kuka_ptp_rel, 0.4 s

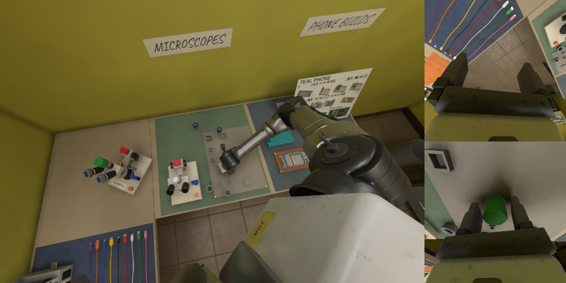R joints 24 48 -87 108 30 -64 99, 244 -227 792, -1 0 -100, -42 -91 0, 54. L joints 62 85 -74 136 80 -83 51, 325 375 1142, 0 0 -100, 0 -100 0, 94. Torso joints 522. Base. Head -50 69. Camera 196 -43 1646, 23 -28 -93, -77 -64 0

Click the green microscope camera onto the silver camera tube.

R: PTP_REL {A1 -0.07, A2 -0.03, A3 0.03, A4 0.03, A5 -0.33, A6 0.01, A7 0.16}
R: GRIP(13.8)
